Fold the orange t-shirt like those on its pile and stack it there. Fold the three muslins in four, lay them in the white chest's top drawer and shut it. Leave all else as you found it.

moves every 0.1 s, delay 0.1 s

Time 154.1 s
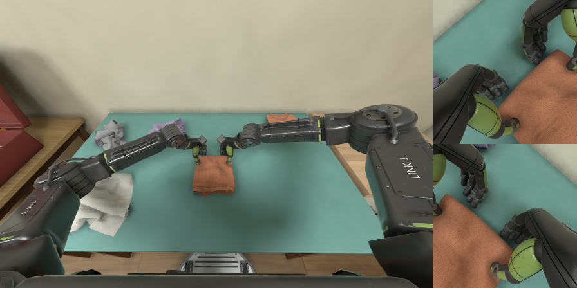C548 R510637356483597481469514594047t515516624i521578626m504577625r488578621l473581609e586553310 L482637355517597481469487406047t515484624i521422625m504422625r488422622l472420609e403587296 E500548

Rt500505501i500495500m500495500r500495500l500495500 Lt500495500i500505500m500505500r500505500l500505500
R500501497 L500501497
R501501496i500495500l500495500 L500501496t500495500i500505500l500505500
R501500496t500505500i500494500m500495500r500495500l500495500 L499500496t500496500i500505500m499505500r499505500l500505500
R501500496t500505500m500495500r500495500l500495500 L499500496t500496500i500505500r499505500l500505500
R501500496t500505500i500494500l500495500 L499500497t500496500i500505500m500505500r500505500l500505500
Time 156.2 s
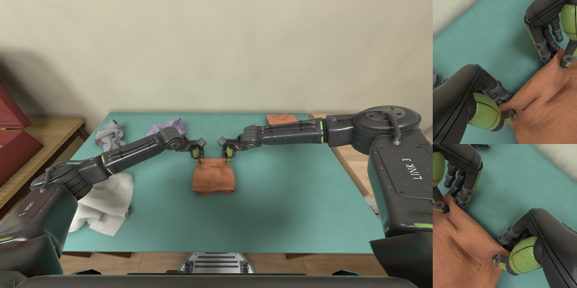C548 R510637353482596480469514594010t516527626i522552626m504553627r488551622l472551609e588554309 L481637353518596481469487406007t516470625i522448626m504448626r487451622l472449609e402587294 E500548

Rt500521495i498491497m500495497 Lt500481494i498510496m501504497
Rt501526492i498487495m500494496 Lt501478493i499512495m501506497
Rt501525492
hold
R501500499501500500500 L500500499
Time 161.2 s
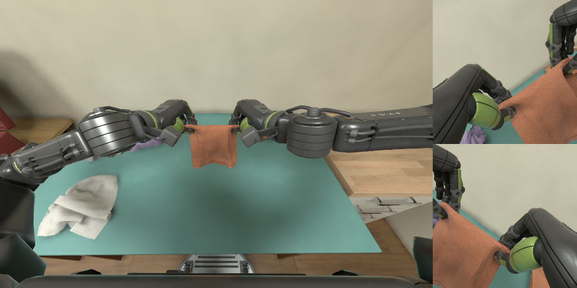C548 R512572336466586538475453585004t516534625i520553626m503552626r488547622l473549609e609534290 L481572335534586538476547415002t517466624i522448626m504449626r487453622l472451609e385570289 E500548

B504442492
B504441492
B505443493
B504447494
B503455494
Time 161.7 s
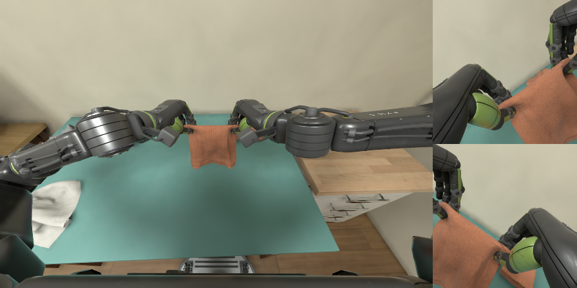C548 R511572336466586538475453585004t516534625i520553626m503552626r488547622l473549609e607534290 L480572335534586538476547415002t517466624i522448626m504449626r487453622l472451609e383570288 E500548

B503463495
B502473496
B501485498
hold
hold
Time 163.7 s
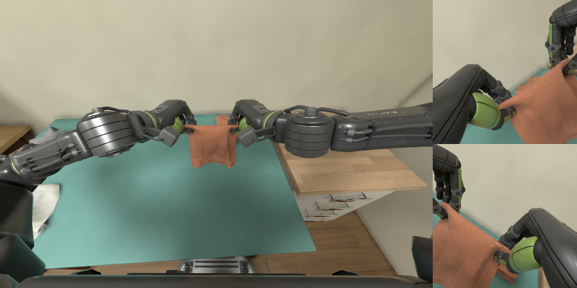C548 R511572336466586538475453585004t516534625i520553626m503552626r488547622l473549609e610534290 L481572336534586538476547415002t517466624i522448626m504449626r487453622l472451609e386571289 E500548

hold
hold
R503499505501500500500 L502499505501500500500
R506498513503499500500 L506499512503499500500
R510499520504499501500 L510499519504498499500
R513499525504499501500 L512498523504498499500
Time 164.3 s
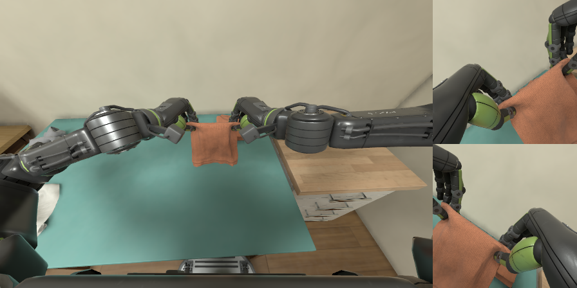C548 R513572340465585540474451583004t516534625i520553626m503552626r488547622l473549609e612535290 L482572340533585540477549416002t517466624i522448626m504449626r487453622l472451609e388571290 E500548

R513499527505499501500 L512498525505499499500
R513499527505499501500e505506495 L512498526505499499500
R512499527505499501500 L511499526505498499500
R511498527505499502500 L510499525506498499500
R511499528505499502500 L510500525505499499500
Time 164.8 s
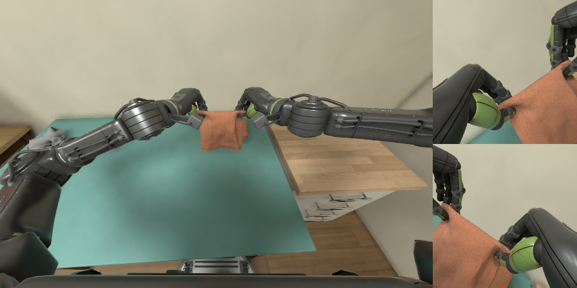C548 R519572355463581546474444578004t516534625i520553626m503552627r488547622l473549609e615539287 L489572354534581548480556420002t517466624i522448626m504449626r487453622l472451609e396575296 E500548

R510499528505499501500 L510499526505499499500e512503508
R510499528505499501500 L509499527506499499500e511503507
R509499528505500502500 L508499527506499498500e514505507
R509500527505500502500 L508500526505499498500e514505507
R509499527505500502500 L508500526505500499500
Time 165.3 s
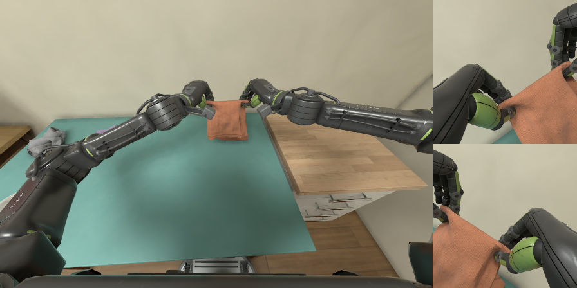C548 R524572371460576552475437573004t516534625i520553626m503552627r488547622l473549609e615544288 L494572370534575556483564425002t517465624i522448626m504449626r487453622l472451609e403578301 E500548

R508499527505500502500 L507499527505500499500
R507500528505500501500 L506499527505500498500
R506500528505500501500 L506500527505500498500
R507500528505501502500e491513510 L505500528505500499500e509504503
R507500527505501502500e490514510 L505500528506500499500e515502506
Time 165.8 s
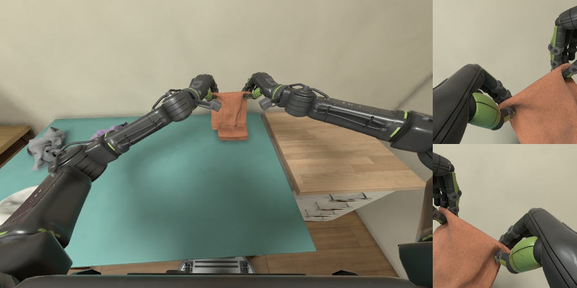C548 R528572388458570558476430567004t516534625i520553626m503552627r488547622l473549609e611550292 L498572386536570562484570430002t517465624i522448626m504449626r487453622l472451609e411580304 E500548

R506500527505500502500e489517511 L505500528506500499500e510502503
R506501528505500502500e487519512 L505502528505500499500e518504506
R505501528505500502500 L505501528505500498500e521505506
R505501528505500501500 L504502528505500498500e521503506
R505501528505501501500 L503501528505500499500
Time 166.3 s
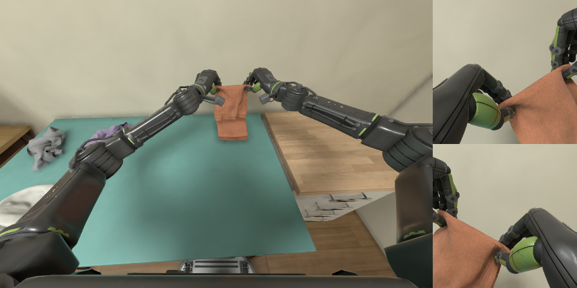C548 R531573404455563564479423561004t516534625i520553626m503552627r488547622l473549609e605559298 L501573402537563568485576437002t517465624i522448626m504449626r487453622l472451609e420581307 E500548

R504502528505501502500 L503501529505500499500
R504502527505500502500 L503501528505500498500
R503501521504500501500 L502501521504500498500
R502500514503501501500 L500501514503500499500
R500499505 L499499506
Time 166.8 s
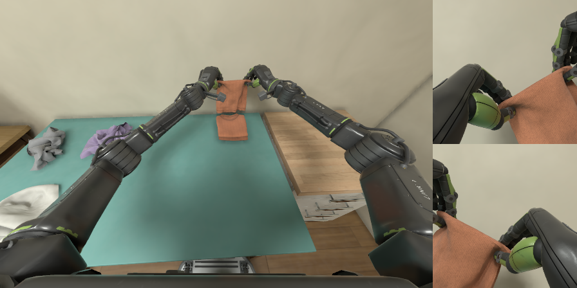C548 R533574418454557568481419555004t516534625i520553626m503552627r488547622l473549609e593569304 L504574417538557573487581443002t517465624i522448626m504449626r487453622l472451609e432581310 E500548

hold
hold
hold
hold
hold
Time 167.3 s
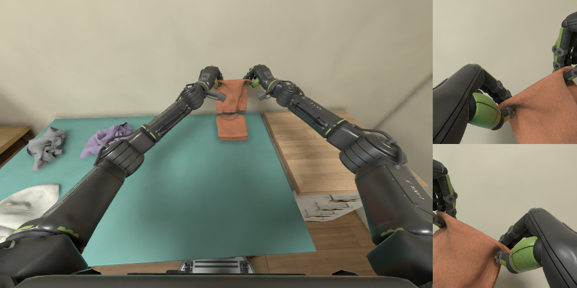C548 R534574420454556569481418554004t516534625i520553626m503552627r488547622l473549609e592570305 L504574418538556573487582444002t517465624i522448626m504449626r487453622l472451609e434581310 E500548

L498499499
L497499499
hold
R500498499
hold
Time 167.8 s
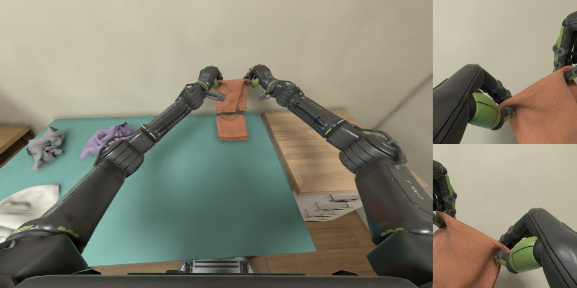C548 R534574420454556569481418554004t516534625i520553626m503552627r488547622l473549609e592570305 L503574418538556573487582444002t517465624i522448626m504449626r487453622l472451609e434581310 E500548

hold
hold
L499498498
hold
hold
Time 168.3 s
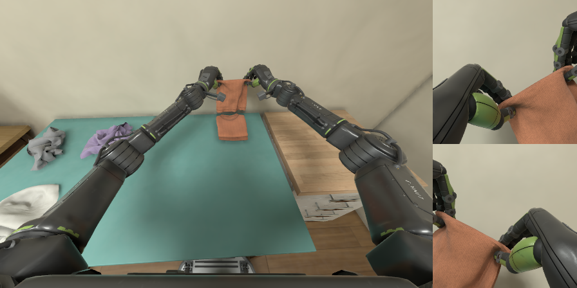C548 R534574420454556569481418554004t516534625i520553626m503552627r488547622l473549609e591570305 L503574418538556573487582444002t517465624i522447626m504449626r487453622l472451609e434581310 E500548

hold
hold
hold
hold
hold
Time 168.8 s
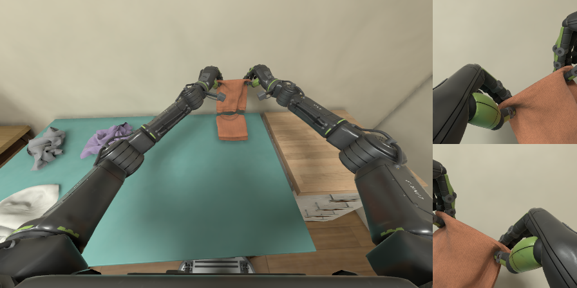C548 R534574420454556569481418554004t516534625i520553626m503552627r488547622l473549609e591570305 L503574418538556573487582444002t517465624i522447626m504449626r487453622l472451609e434581310 E500548

hold
hold
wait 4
R499501503 L499500503
R499503508 L500503508
R499507511 L500506511
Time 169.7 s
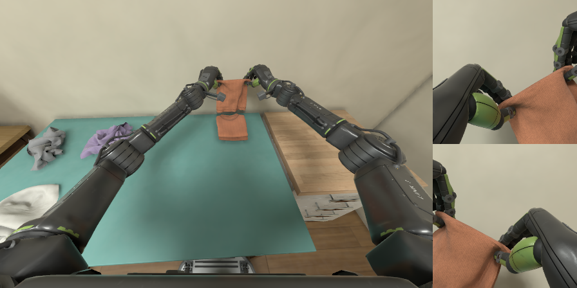C548 R534574421454556569481418554004t516534625i520553626m503552627r488547622l473549609e590571305 L503574419538556573487582444002t517465624i522447626m504449626r487453622l472451609e434581311 E500548

R498509512 L500509512
R498511509 L500510508
R499512504500500499500 L500511503
R499513499 L499514499
R499514497 L499515497
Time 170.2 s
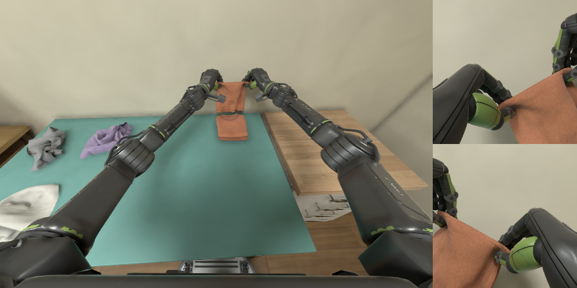C548 R533581426454556569481418554004t516534625i520553626m503552627r488547622l473549609e582573308 L504580424538556573487582444002t517465624i522448626m504449626r487453622l472451609e442582311 E500548

R499515496 L499515496
R500514495 L499515495
R500513492 L499513492
R500511489 L500511489
R500510487 L499510487
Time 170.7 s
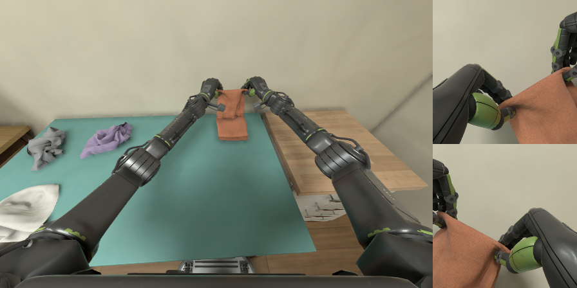C548 R534589425454557569481418554004t516534625i520553626m503552627r488547622l473549609e581580306 L504589423538556573487582444002t517465624i522448626m504449626r487453622l472451609e444589308 E500548

R500510485 L499510485
R500509484 L499509484
R500510484 L500510484
R501510486 L500510486e497512492
R500510487 L500511487e498511492
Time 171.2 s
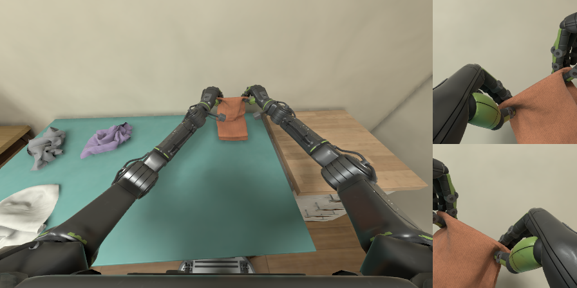C548 R534596417454556569481418554004t516534625i520553626m503552627r488547622l473549609e587587301 L504596416538556573487582444002t517465624i522448626m504449626r487453622l472451609e442598302 E500548

R500511487 L500511487e500512491
R500512487 L500511487e501513490
R500511487 L499511488e501512490
R500511488 L499511488e501511490
R500511488 L500511487e502512490
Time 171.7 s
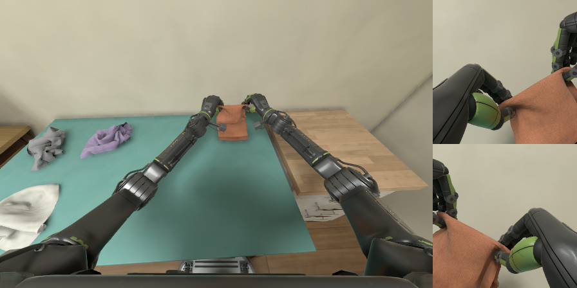C548 R534603411454556569481418554004t516534625i520553626m503552627r488547622l473549609e590594295 L505602409538556573487582444002t517465624i522448626m504449626r487453622l472451609e440605297 E500548

R500512488 L500512488e502512489
R500512488 L500512488e503511489
R500511489 L500511488e503510489
R499508491 L499509490e503508491
R499506493 L499506494e503505495
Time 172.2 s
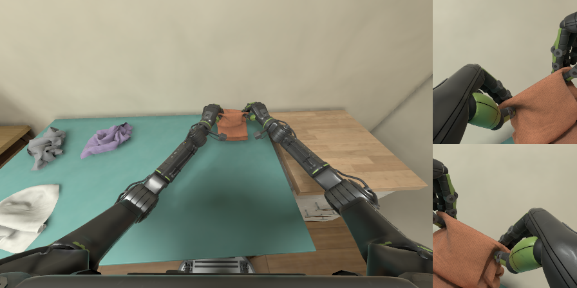C548 R535610405454556569481418554004t516534625i520553626m503552627r488547622l473549609e590600290 L505610403538556573487582444002t517465624i522448626m504449626r487453622l472451609e441611291 E500548

L499502497e502502498
Le501501500
hold
hold
hold
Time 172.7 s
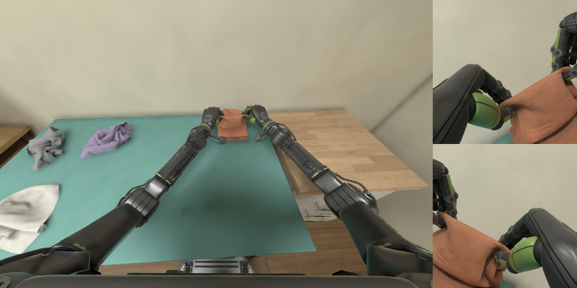C548 R535611404454556569481418554004t516534625i520553626m503552627r488547622l473549609e590602288 L505611402538556573487582444002t517465624i522448626m504449626r487453622l472451609e441613289 E500548

hold
hold
R499498498
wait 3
Le498498502
Le493494505
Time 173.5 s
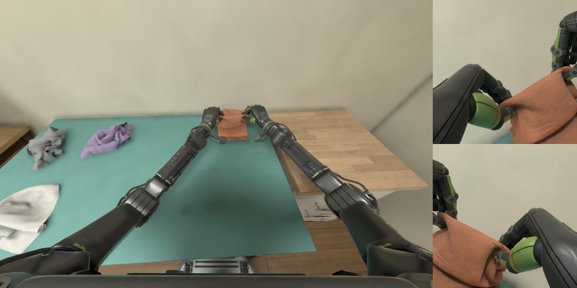C548 R535611404454556569481418554004t516534625i520553626m503552627r488547622l473549609e591602288 L505611402538556573487582444002t517465624i522448626m504449626r487453622l472451609e441613289 E500548

Le489491508
R499499499 L499498499e487489510
Le486488511
Le486486512
Le486483513
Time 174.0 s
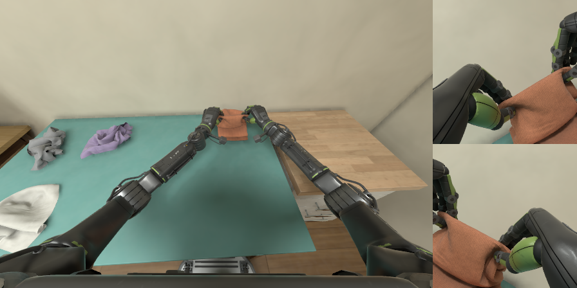C548 R535612404454556569481418554004t516534625i520553626m503552627r488547622l473549609e590602288 L505612402538556574487582444002t517465624i522448626m504449626r487453622l472451609e435608293 E500548

L499498499e487481514
L499498499e488479514
Le489477514
Le492476514
Le494475514
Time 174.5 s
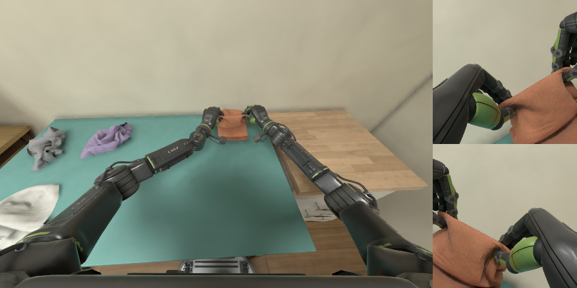C548 R535611404454556569481418554004t516534625i520553626m503552627r488547622l473549609e590602288 L505612402538556574487582444002t517465624i522448626m504449626r487453622l472451609e428598301 E500548

Le496474514
Le499476513
L499498499
hold
hold
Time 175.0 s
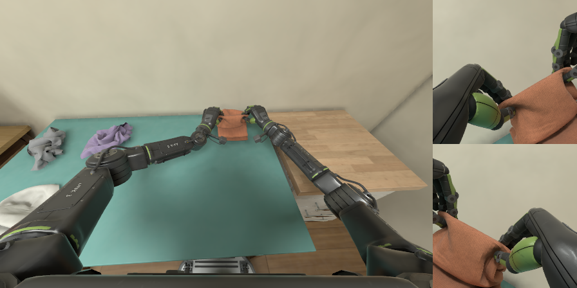C548 R535612403454556569481418554004t516534625i520553626m503552627r488547622l473549609e590602288 L505612402538556573487582444002t517465624i522448626m504449626r487453622l472451609e425586307 E500548

hold
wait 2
Re502496503
hold
Re503494504
hold
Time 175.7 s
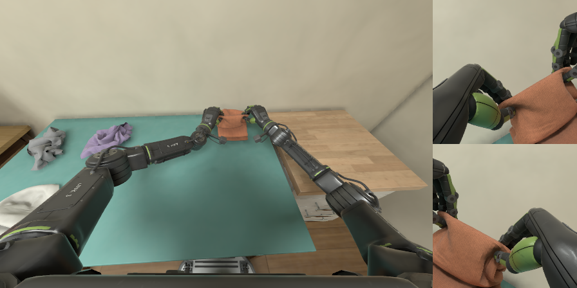C548 R535612403454556569481418554004t516534625i520553626m503552627r488547622l473549609e591601288 L505612402538556573487582444002t517465624i522448626m504449626r487453622l472451609e425586307 E500548

Re502494504
hold
Re503493504
hold
Re503492505
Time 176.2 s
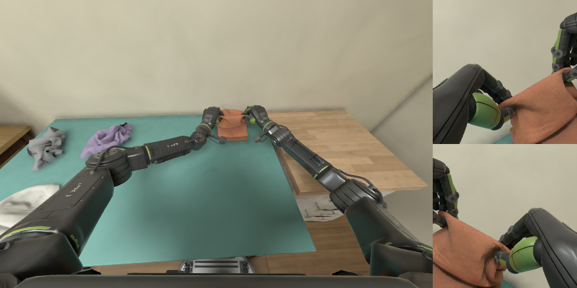C548 R535612404454556569481418554004t516534625i520553626m503552627r488547622l473549609e593598289 L505612402538556573487582444002t517465624i522448626m504449626r487453622l472451609e425586307 E500548

hold
R499498499e504489506
R498499498500499500500e506486507
Re505486507
Re504485507
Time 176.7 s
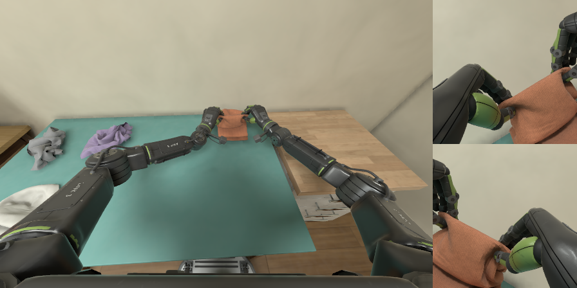C548 R535611404454556569480418554004t516534625i520553626m503552627r488547622l473549609e596593291 L505612402538556573487582444002t517465624i522448626m504449626r487453622l472451609e425586307 E500548

Re504482508
Re504482509
hold
hold
hold
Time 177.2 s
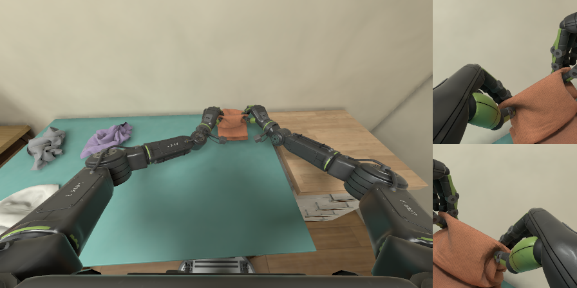C548 R535611404454556569481418554004t516534625i520553626m503552627r488547622l473549609e598586294 L505611402538556573487582444002t517465624i522448626m504449626r487453622l472451609e425586307 E500548

hold
R499500496 L499500496
R500502493 L499502493
R500504490 L500504491501499500500e499502498
R500505488 L500505489e499502498
R500506488 L501506488
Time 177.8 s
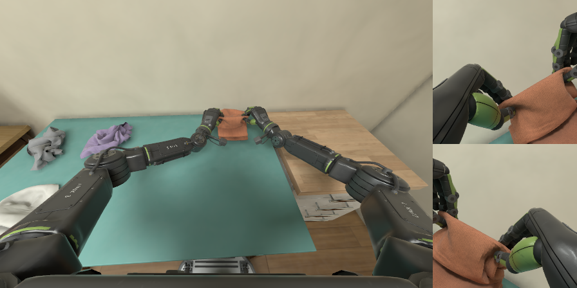C548 R535612402454556569481418554004t516534625i520553626m503552627r488547622l473549609e599587293 L505612400538556574487582444002t517465624i522448626m504449626r487453622l472451609e425587306 E500548

R500505488 L500507488
R499506487 L500507488
R499506488500500501500 L499506488
R499506488 L499506488
R500506488 L500506488
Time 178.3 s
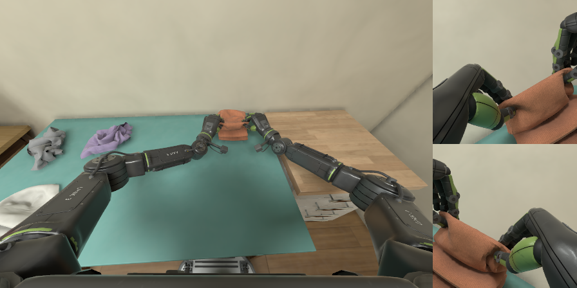C548 R535617395454556569481418554004t516534625i520553626m503552627r488547622l473549609e602591288 L506617394537556574488582444002t517465624i522448626m504449626r487453622l472451609e423590304 E500548

R500506488e504502494 L500506488
R500506488e504502495 L500506488
R499505490e502502496 L500505491
R499503493e501502498 L500503494
Re500500499
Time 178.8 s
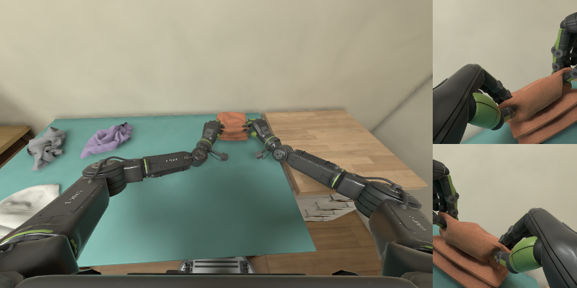C548 R536621390454556569481418554004t516534625i520553626m503552627r488547622l473549609e604593285 L506621388537556574488582444002t517465624i522448626m504449626r487453622l472451609e421593302 E500548

L499500498
R499498499
hold
hold
R499494502 L499494502
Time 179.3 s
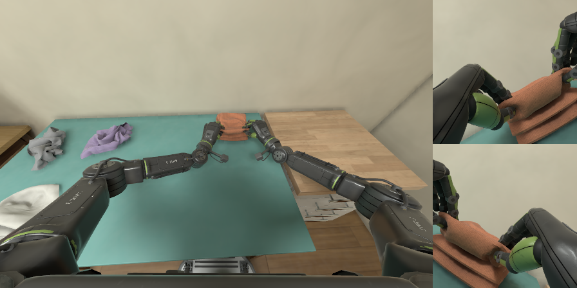C548 R535622389453556569481418554004t516534625i520553626m503552627r488547622l473549609e604593284 L506622388537556574488582444002t517465624i522448626m504449626r487453622l472451609e421593302 E500548

R499489506499500499500 L499489506499501500500
R499484510 L498484510
R498481512499501499500 L497481513498500500500e501486509
R498480514498501499500 L498481514498500500500e501484509
R498481514 L498480514498500500500
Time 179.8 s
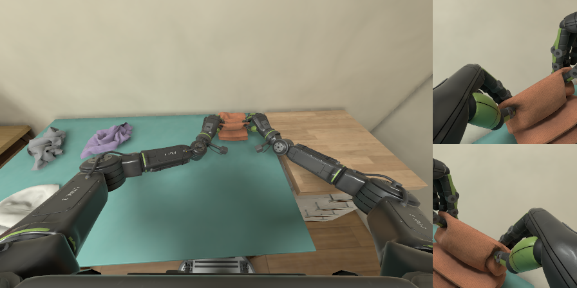C548 R535615394455558568481419556004t516534625i520553626m503552627r488547622l473549609e603591286 L506615393538558572487581442002t517465624i522448626m504449626r487453622l472451609e421589304 E500548

R499479514499500499500e496489511 L498480513498500500500
R499480513498500499500e496488512 L498479514498500500500
R499480513 L498480514
R499480513499500499500 L498480513498500501500
R498479513498500499500 L498480513498500501500
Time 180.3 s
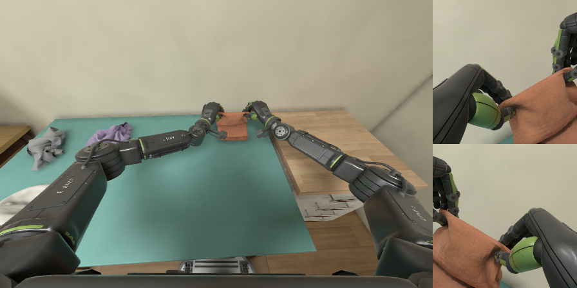C548 R535605402455561566479422558004t516534625i520553626m503552627r488547622l473549609e601586292 L505605401538560570487578439002t517465624i522448626m504449626r487453622l472451609e422581308 E500548

R498479513498501499500 L499480513498500500500
R499479514498501499500 L498480514498500500500e506480507
R499480514498500499500 L498480514498500501500e507480507
R498481513498500499500 L498480514498500501500e508483506
R498480513498500499500 L498480513498500500500e509483506
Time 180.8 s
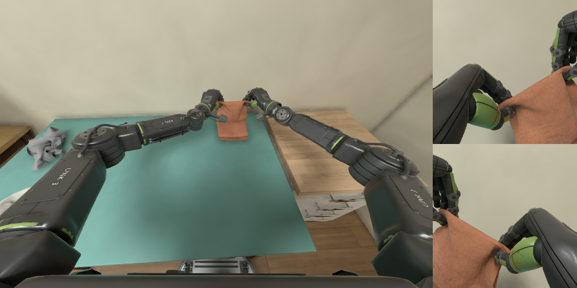C548 R535595411456564563478424562004t516534625i520553626m503552627r488547622l473549609e598576299 L505595409537564567485575436002t517465624i522448626m504449626r487453622l472451609e425571312 E500548

R499479513498500499500 L497480513498500500500
R498481513 L498481514498500501500
R499480513499501500500 L498481514
R499481513498501500500 L498480514499500500500
R498480514498500499500 L498481514498500500500
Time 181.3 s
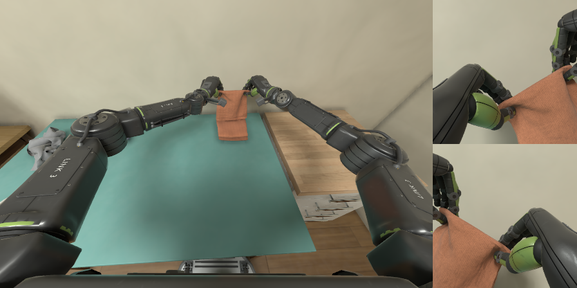C548 R534585419457567561478427564004t516534625i520553626m503552627r488547622l473549609e592570304 L504585417537567565485573434002t517465624i522448626m504449626r487453622l472451609e429562314 E500548

R498481514 L497481514
R498481514499500499500 L498481514499500501500
R499481514 L498482514499500501500
R499485510499501500500 L498485511499499500500
R499491505 L498490506
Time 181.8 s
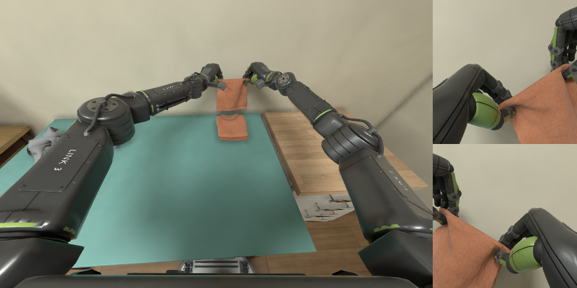C548 R534576428458569559477429566004t516534625i520553626m503552627r488547622l473549609e581567310 L504576426536569563484571431002t517465624i522448626m504449626r487453622l472451609e438553316 E500548

R499493502 L499493502500500500500
hold
L499498498
hold
hold
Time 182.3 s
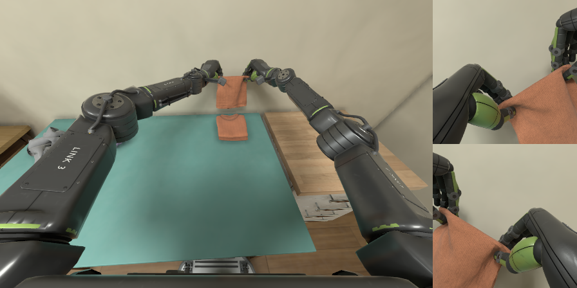C548 R534574429458569559477429567004t516534625i520553626m503552627r488547622l473549609e577565312 L504574427536569563484571431002t517465624i522448626m504449626r487453622l472451609e442551316 E500548

hold
R499498496 L499499497
R499498495
hold
hold
